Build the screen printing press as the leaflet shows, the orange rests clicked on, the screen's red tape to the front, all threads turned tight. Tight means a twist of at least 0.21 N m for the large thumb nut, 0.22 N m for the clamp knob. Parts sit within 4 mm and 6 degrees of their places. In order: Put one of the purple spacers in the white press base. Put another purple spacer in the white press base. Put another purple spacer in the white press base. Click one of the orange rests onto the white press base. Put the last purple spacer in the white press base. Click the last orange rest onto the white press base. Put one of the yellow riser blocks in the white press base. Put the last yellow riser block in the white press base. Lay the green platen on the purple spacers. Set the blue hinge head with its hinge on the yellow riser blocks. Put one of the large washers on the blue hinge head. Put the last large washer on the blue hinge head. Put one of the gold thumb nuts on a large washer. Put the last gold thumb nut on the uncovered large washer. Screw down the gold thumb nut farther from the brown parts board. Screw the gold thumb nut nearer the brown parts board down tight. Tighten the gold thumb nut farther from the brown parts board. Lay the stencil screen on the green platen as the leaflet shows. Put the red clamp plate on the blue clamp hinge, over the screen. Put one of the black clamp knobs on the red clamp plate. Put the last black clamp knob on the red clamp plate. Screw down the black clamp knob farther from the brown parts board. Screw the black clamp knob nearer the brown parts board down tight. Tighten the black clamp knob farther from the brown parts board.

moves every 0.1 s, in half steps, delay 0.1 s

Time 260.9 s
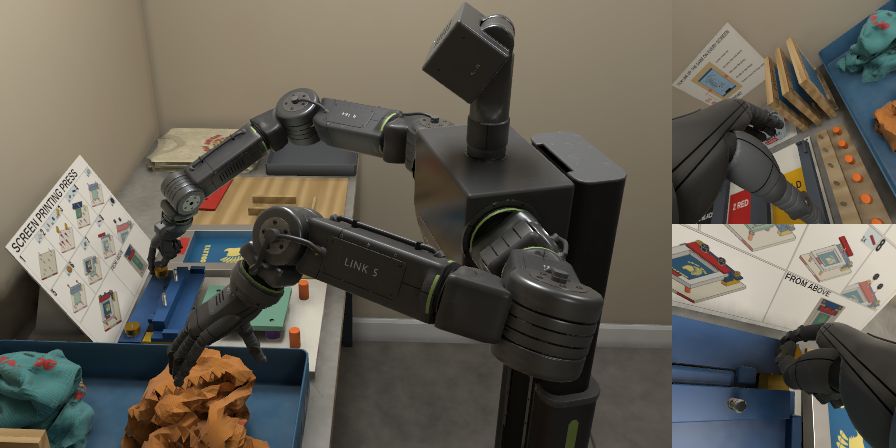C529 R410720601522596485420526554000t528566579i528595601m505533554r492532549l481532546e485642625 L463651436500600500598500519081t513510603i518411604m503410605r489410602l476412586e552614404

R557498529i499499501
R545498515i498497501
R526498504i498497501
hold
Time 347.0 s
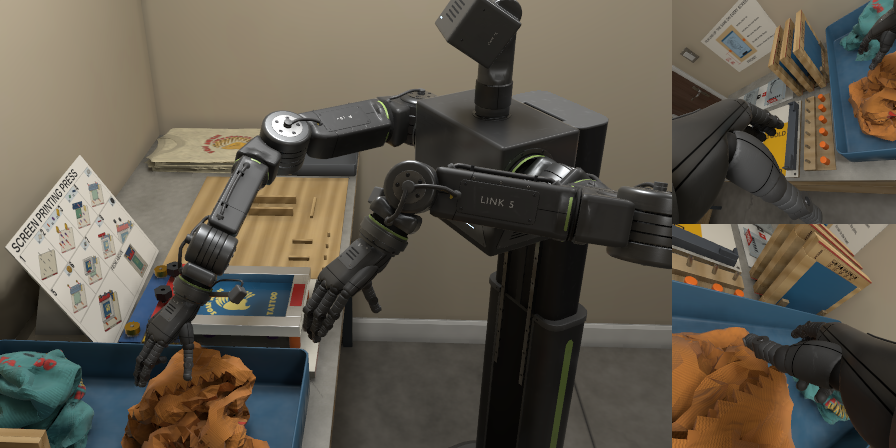C529 R432700495500600501425500434036t562568576i522614588m504619595r487590601l473564588e475638580 L501651458500600500589500545081t513510603i518411604m503410605r489410602l476412586e596614452

Rt494508494i500503498m499500500r500510493l495518491
Rt498498504i501495506m500483512r500495504l499502498
Rt494491511i502488511m500435515r502458517l502484509
Rt486487513i502479516m501413482r505423495l511450505
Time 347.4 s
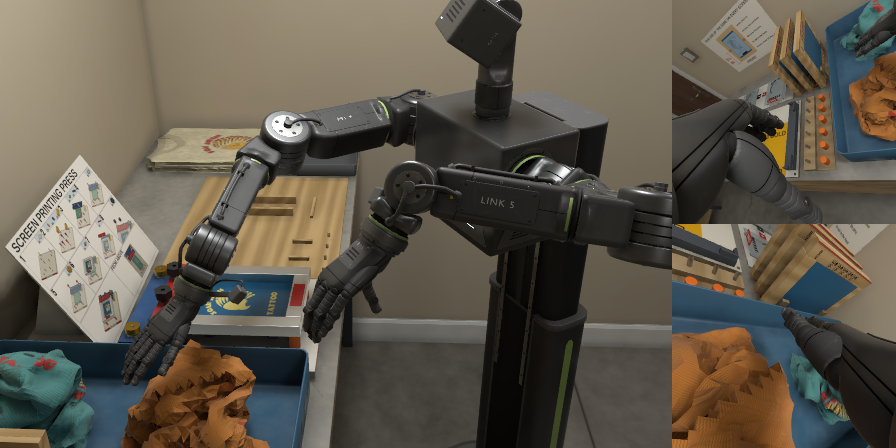C529 R433700495500600501425500434023t551584565i523618584m504621593r486615588l465597578e475638580 L501651458500600500589500545081t513510603i518411604m503410605r489410602l476412586e596614452

Rt480485511m501433453r506426462l516436478
Rt484490505i500489506m501472456r501460450l511455460
Rt491494502i500493503r500492468l507486467
Rt498498500i500495502m500500494r501500491l503499487
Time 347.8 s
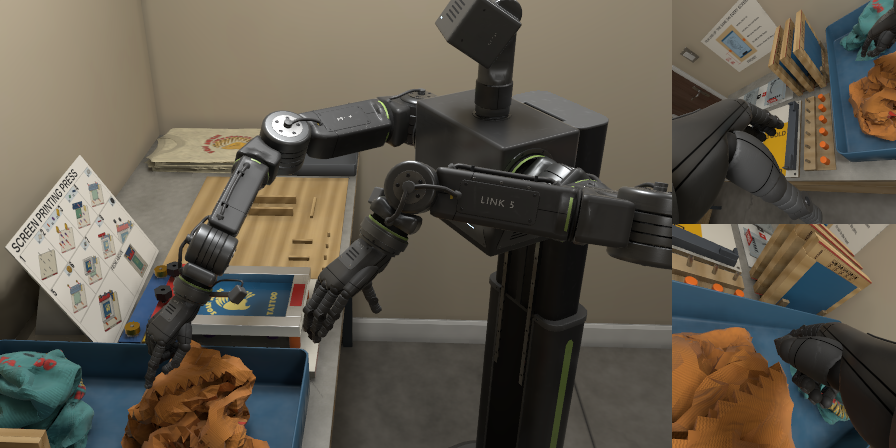C529 R433700495500600501425500434000t529568579i524596600m505533559r491531557l480531554e475638580 L501651458500600500589500545081t513510603i518411604m503410605r489410602l476412586e596614452

Rt500498500m500501496r500500495l501501496
R500498519501504498500l500500497
R497498550500514496500r500500498l500500498
R492498590503524492500m500500499r500500499l500500499
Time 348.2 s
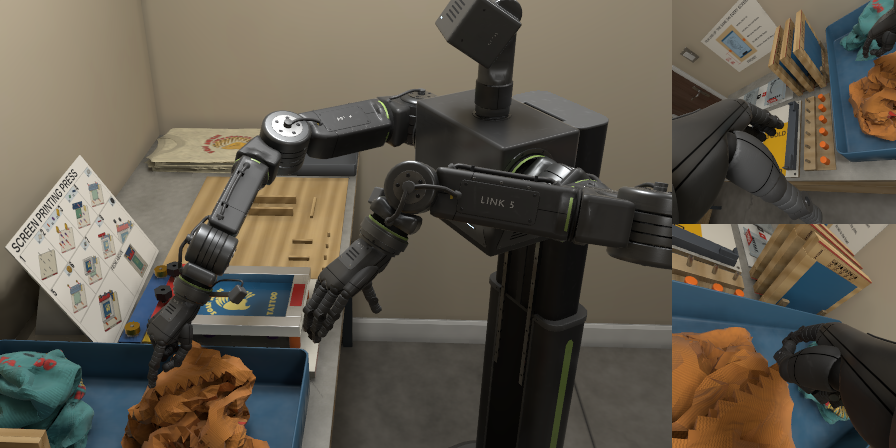C529 R432700496500600501424501435000t528566579i524593602m505534554r491532550l481532547e474637582 L501651458500600500589500545081t513510603i518411604m503410605r489410602l476412586e596614452

R489498626502534489500t499500500e464462593
R487498648504540486500e467460607
R485498658504544486500e474462612
R485500661505544484500e481470611
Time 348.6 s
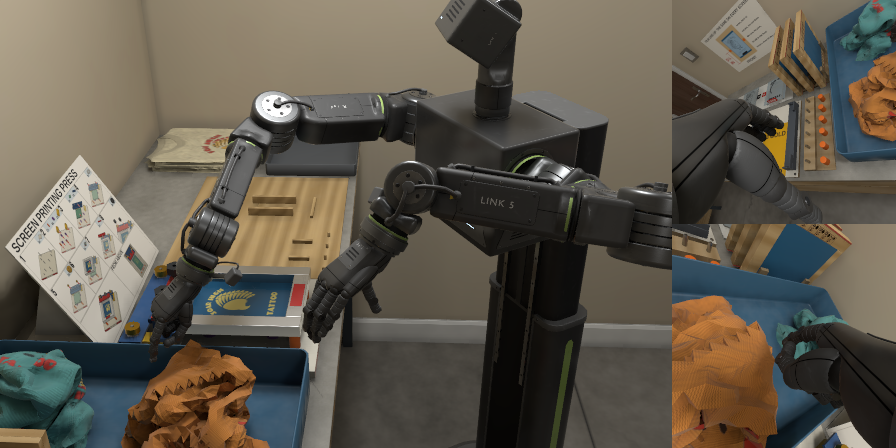C529 R430700517507600501413506451000t527566580i524593602m505534554r492531549l481532546e468630600 L501651458500600500589500545081t513510603i518411604m503410605r489410602l476412586e596614452

R487500662507544485500
R487500662505544484500
R487498662505544484500
R486498660505544484500e507490604
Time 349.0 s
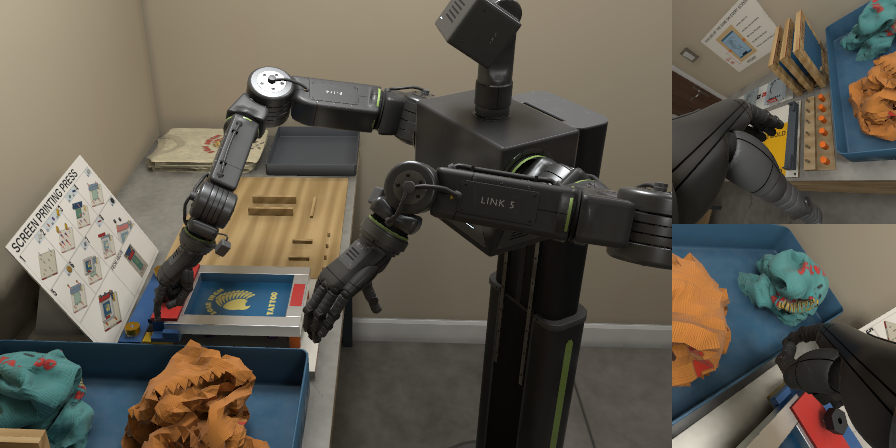C529 R428700544515599500404515476000t527566580i524593602m505534554r492531549l481532546e467627621 L501651458500600500590500545081t513510603i518411604m503410605r489410602l476412586e596615452

R487500655505544484500e512500600
R487506636507538485500e512516589
R490518610505530489500
R495530575504520493500
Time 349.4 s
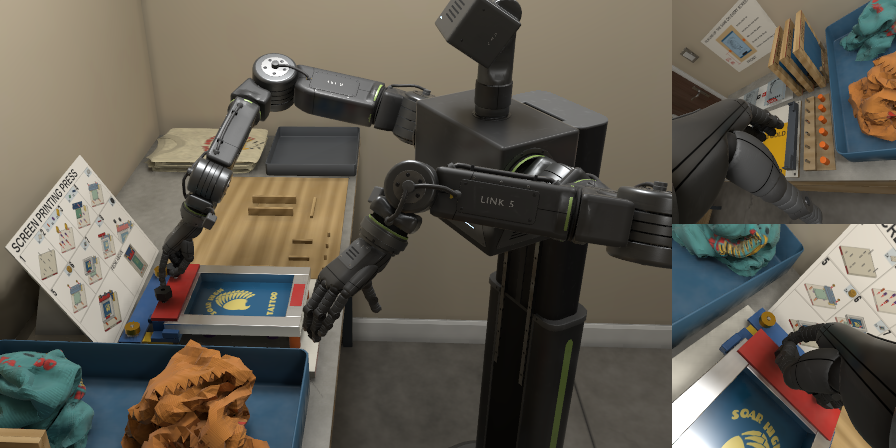C529 R426701567522597498403522498000t527566580i524593602m505534554r492531549l481532546e469627634 L501651458500600500589500545081t513510603i518411604m503410605r489410602l476412586e596614452

R499536539
R500536514
R501530503501502498500
R501522498
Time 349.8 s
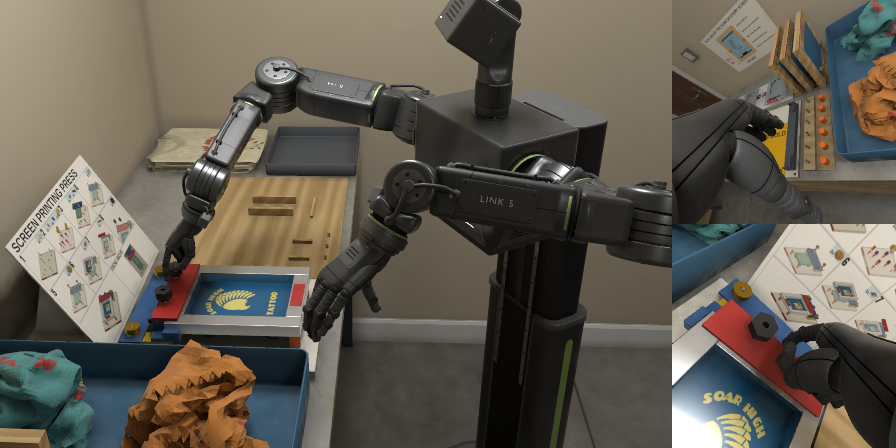C529 R425707576525597498404525506000t527566580i524593602m505534554r492531549l481532546e469631639 L501651458500600500589500545081t513510603i518411604m503410605r489410602l476412586e596614452

hold
hold
hold
hold
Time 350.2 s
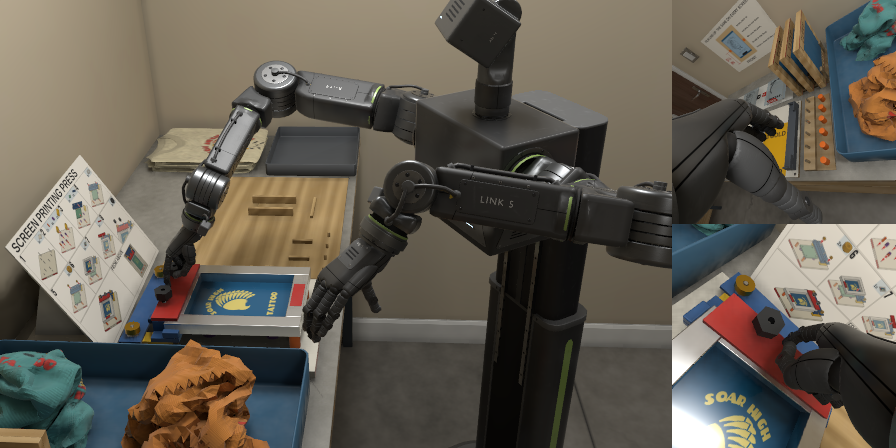C529 R425709576526597498404526507000t527566580i524593602m505534554r492531549l481532546e469632638 L501651458500600500589500545081t513510603i518411604m503410605r489410602l476412586e596614452

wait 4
R518498479
R532498457
R530500438
R513500435e488498438
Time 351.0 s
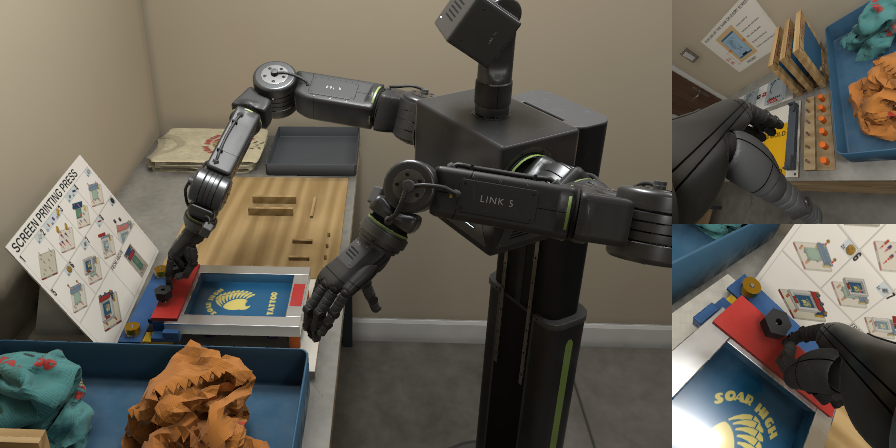C529 R427709572526597498404526507000t527566580i524593602m505534554r492531549l481532546e468632636 L501651459500600500589500545081t513510603i518411604m503410605r489410602l476412586e596614452

R487500442i502501500
R464500456i503503499
R449502487i503503499
R449502517i503502499
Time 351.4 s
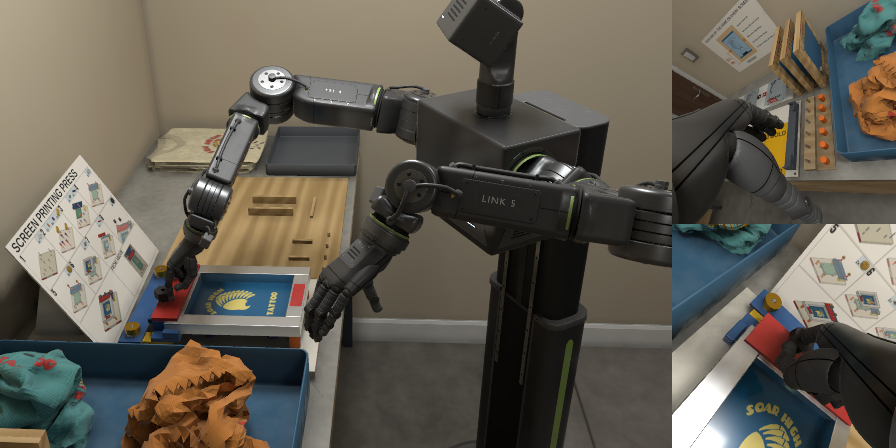C529 R426709562526597498404526507000t527566580i523589604m505534554r492531549l481532546e466633626 L501651458500600500589500545081t513510603i518411604m503410605r489410602l476412586e596614452

R468500546i502503499
R492498561i500502499
R520498558i498502499
R540500545i497499500e510490544
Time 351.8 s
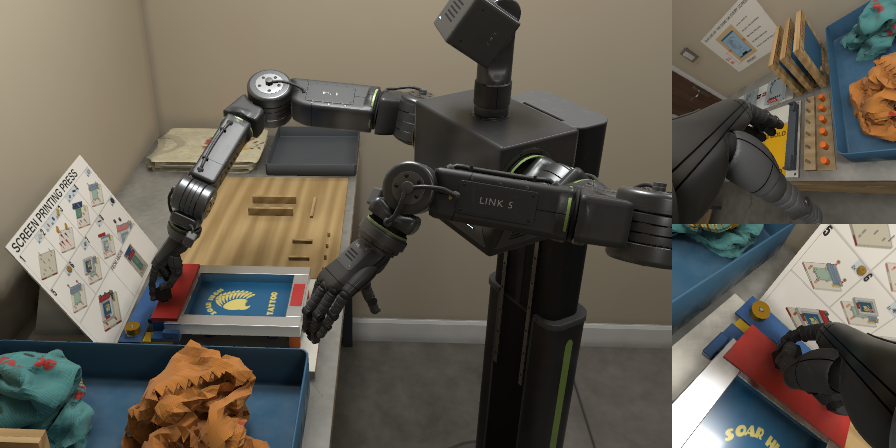C529 R420709568526597498404526507000t527566580i528597600m505534554r492531549l481532546e467633632 L501651458500600500589500545081t513510603i518411604m503410605r489410602l476412586e596614452

R553500517i497497501
R554498487i497492503
R539500458i499490504
R519500441i500490504
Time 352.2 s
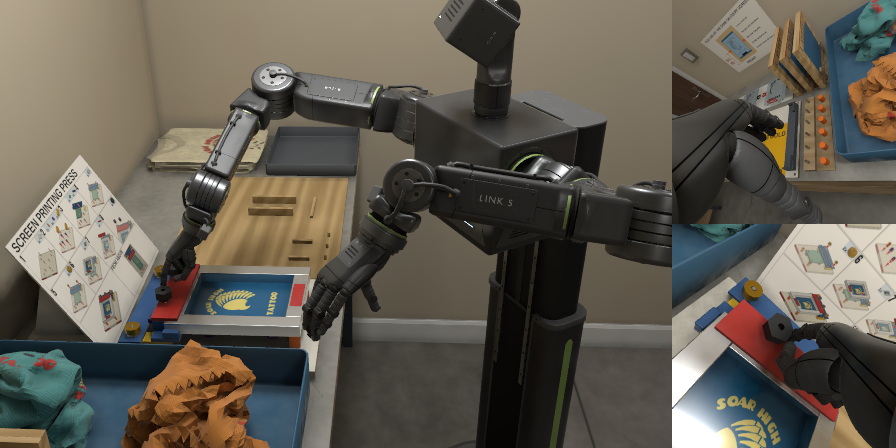C529 R428709571525597498404526508000t527566580i520597600m505534554r492531549l481532546e468632634 L501651459500600500590500545081t513510603i518411604m503410605r489410602l476412586e596614452

R489500439i505495502
R465502454i506500500
R450502485500498500500i505503500
R450502518i503504499
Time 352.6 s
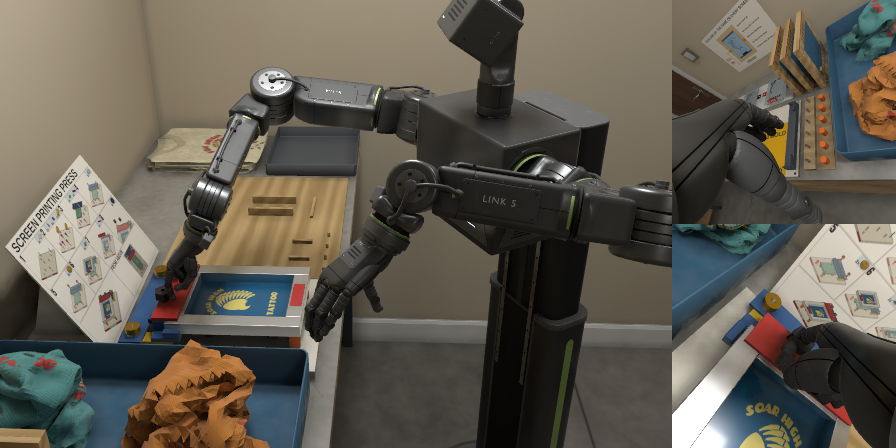C529 R427709562525597498404526507000t527566580i522585604m505534554r492531549l481532546e467633627 L502651458500600500589500545081t513510603i518411604m503410605r489410602l476412586e596614452

R469500544i501504499e503498518
R492498561i499503499
R520498558i498503499
R542498546i496499501
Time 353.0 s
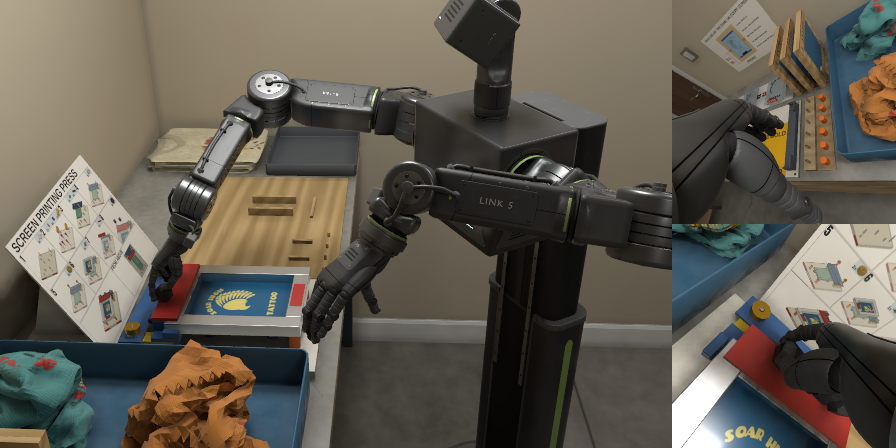C529 R420710568525597498404525506000t527566580i528596600m505534554r492531549l481532546e467633632 L501651458500600500589500545081t513510603i518411604m503410605r489410602l476412586e596614452

R553498517i496497502
R555500488i497493503
R539500458i499494503
R519500441i501494503
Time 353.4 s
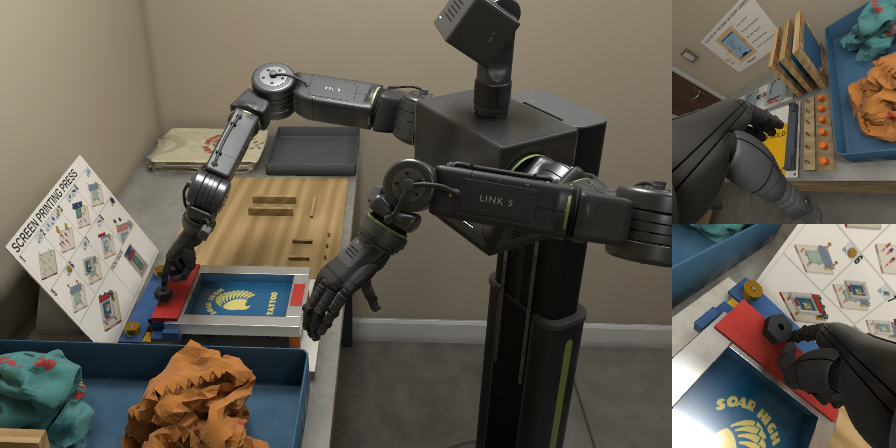C529 R428710571525597498403525507000t527566580i520597600m505534554r492531549l481532546e468632634 L501651459500600500590500545081t513510603i518411604m503410605r489410602l476412586e596614452

R489500439i505494502
R466502452i507497501
R450502485i505498500e494510468
R450502518i503501499e498504492
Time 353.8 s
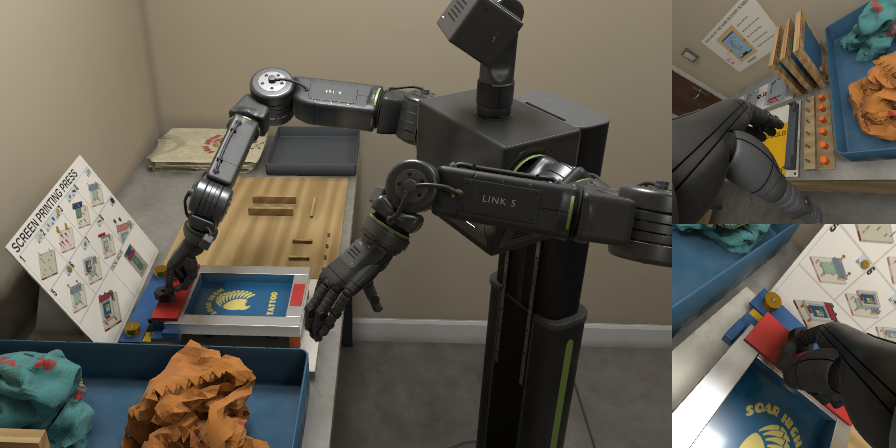C529 R426710562525597498404525507000t527566580i523585604m505534554r492531549l481532546e466634626 L501651458500600500589500545081t513510603i518411604m503410605r489410602l476412586e596614452

R469498544i501506498
R492496561i499505499
R519498567i498505498
R539500562i497500500
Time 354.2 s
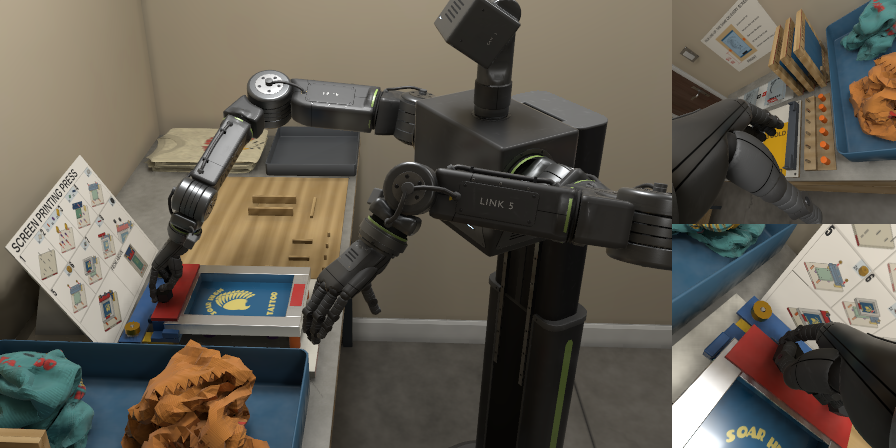C529 R420710568525597498403525506000t527566580i529595601m505534554r492531549l481532546e467633632 L501652458500600500589500545081t513510603i518411604m503410605r489410602l476412586e596614451

R539498544i496498501
R525498521i496495502
Ri498497501
hold
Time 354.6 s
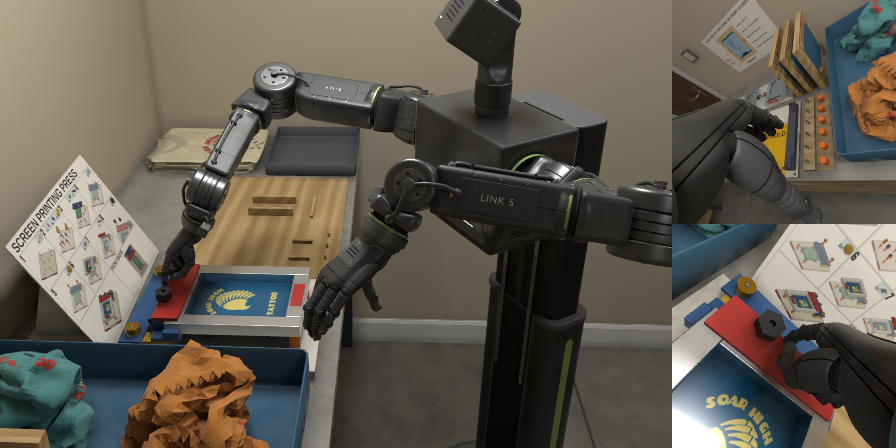C529 R425710575525597498403525507000t527566580i524594601m505534554r492531549l481532546e469633638 L501651459500600500590500545081t513510603i518411604m503410605r489410602l476412586e596614452

hold
hold
R521498482
R535496463501500498500
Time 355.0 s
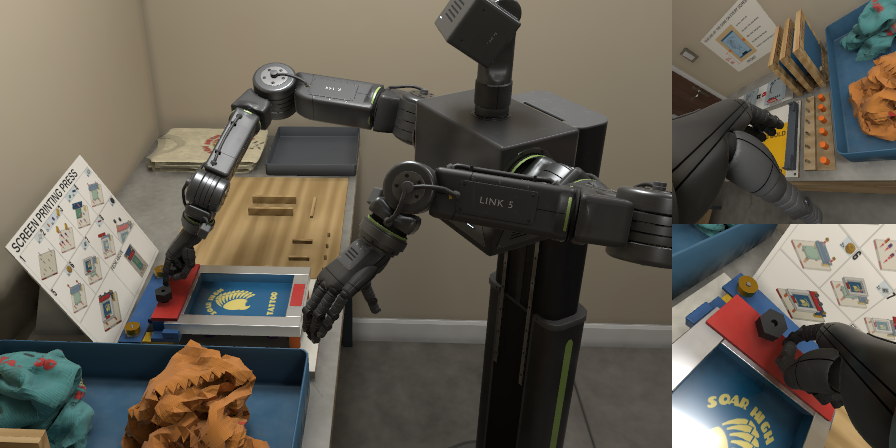C529 R425710575525597498404526507000t527566580i524592602m505534554r492531549l481532546e469633638 L501651458500600500589500545081t513510603i518411604m503410605r489410602l476412586e596614452

R531498444e491492451
R512498436i501499501
R483500442i502500500
R459500457i503503499
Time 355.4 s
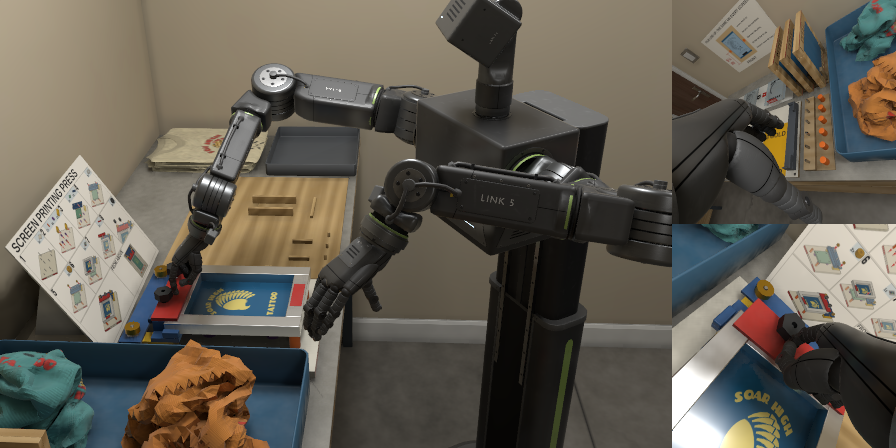C529 R429710567526597498404526508000t527566580i521589603m505534554r492531549l481532546e467632632 L501651459500600500590500545081t513510603i518411604m503410605r489410602l476412586e596614452

R447502490i504504499
R450500523i503506498
R469500552i501505498
R495496563i499503499
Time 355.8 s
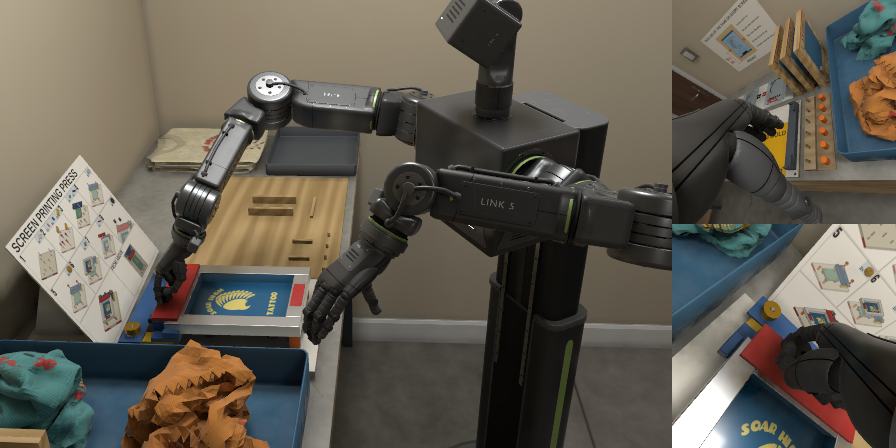C529 R421710564527596499404527507000t527566580i527591602m505534554r492531549l481532546e466634627 L501652458500600500589500545081t513510603i518411604m503410605r489410602l476412586e596614452

R525496558i498501500
R545498541i497498501e509488541
R556498509i497497502
R553498477i497493503
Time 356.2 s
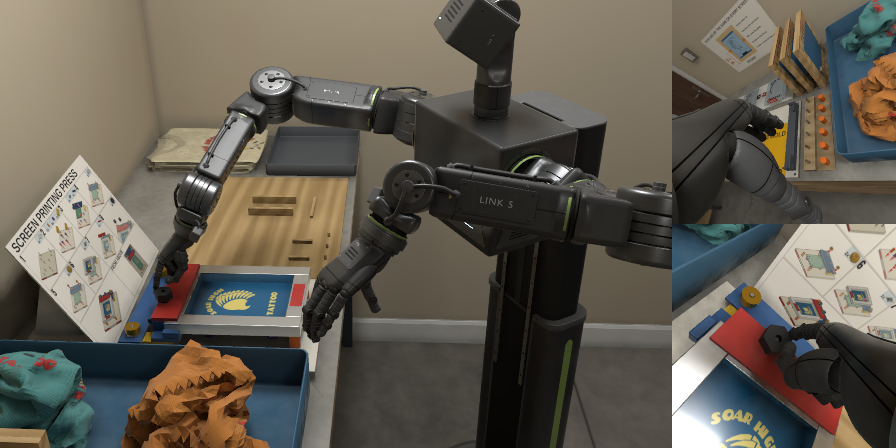C529 R423710572526597498404526507000t527566580i526600599m505534554r492531549l481532546e468633635 L501651458500600500589500545081t513510603i518411604m503410605r489410602l476412586e596614452

R532498449
R508498436i501493503
R477500443i503495502
R456502465i504500500
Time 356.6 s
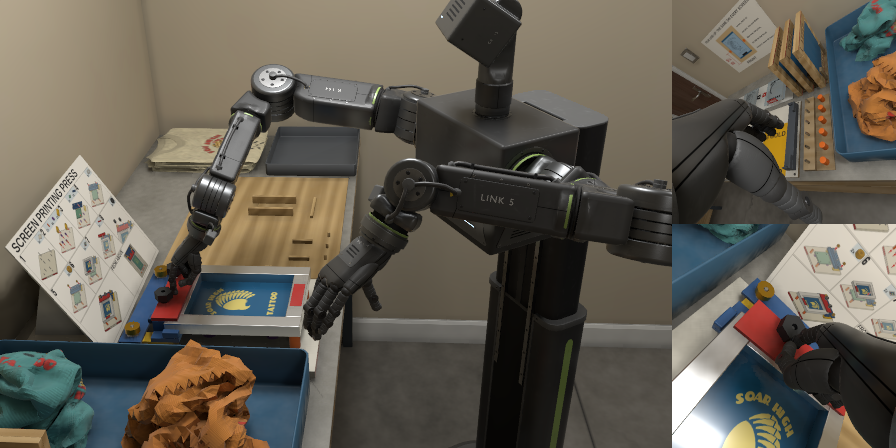C529 R429710565526597498404526508000t527566580i519588604m505534554r492531549l481532546e467633628 L501651459500600500589500545081t513510603i518411604m503410605r489410602l476412586e596614452

R448502500i504503499
R454502532i504505498e502504508
R476500556i503506498e506494535
R499498568i501506498
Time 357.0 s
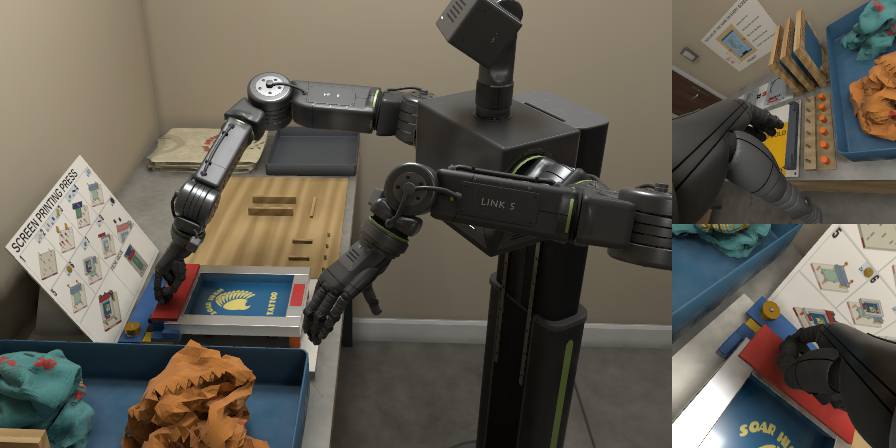C529 R421710564526596499404526506000t527566580i528588603m505534554r492531549l481532546e466634628 L501652458500600500589500545081t513510603i518411604m503410605r489410602l476412586e596614452

R514494564i497502500
R518486550i495498501
R517470530i495496502
R511456516i497497501
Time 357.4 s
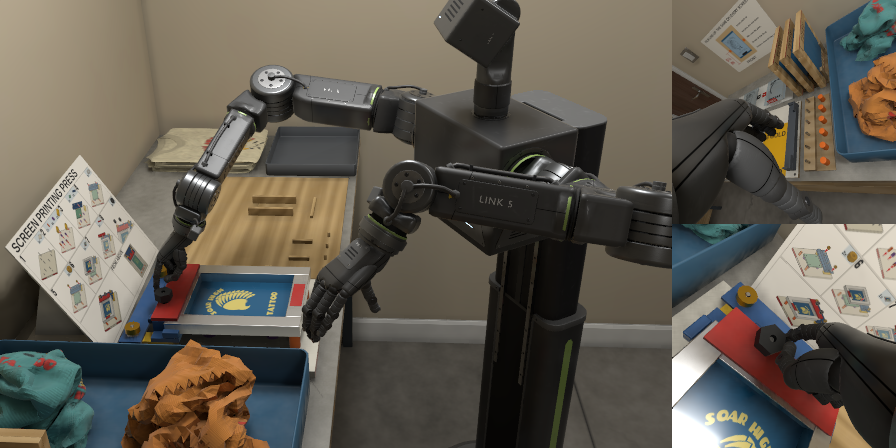C529 R422709574526597498404526507000t527566580i526594601m505534554r492531549l481532546e468632636 L501651459500600500590500545081t513510603i518411604m503410605r489410602l476412586e596614452

R506448506
R502448504i500499500 L500500500
R503462502
hold
